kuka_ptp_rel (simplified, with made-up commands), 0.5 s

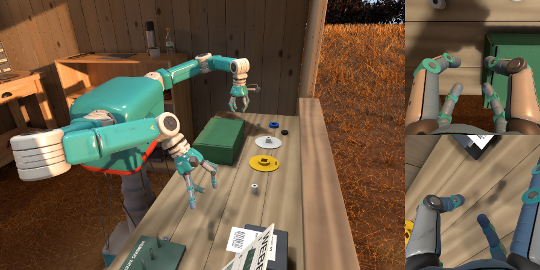R joints 89 101 -78 138 71 -70 -106, 432 -376 935, 55 -12 -82, -81 15 -57, 30, tips 0 -24 123, 95 0 110, 0 19 123, -96 0 108. L joints 92 64 -71 96 -79 94 -1, 496 265 929, 0 1 -100, 60 -80 -1, 47, tips 0 30 123, 30 0 123, 0 -30 123, -30 0 123. Torso joints 324. Base. Camera 540 -960 1401, -17 88 -45, 98 17 -5

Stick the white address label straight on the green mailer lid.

R: PTP_REL {A1 -11.03, A2 16.05, A3 -6.08, A4 -5.12, A5 -16.36, A6 29.50, A7 -7.26}
R: GRIP(24.2)
R: SET_thumb({thumb_x 0.0, thumb_y 5.6, thumb_z 0.4})
R: SET_index({index_x -0.5, index_y 0.0, index_z -0.7})
R: SET_middle({middle_x 0.0, middle_y 1.7, middle_z 0.2})
R: SET_ring({ring_x -0.8, ring_y 0.0, ring_z -0.8})
L: PTP_REL {A1 0.00, A2 -0.03, A3 -0.01, A4 -0.05, A5 -0.01, A6 0.00, A7 -0.02}
L: GRIP(47.7)
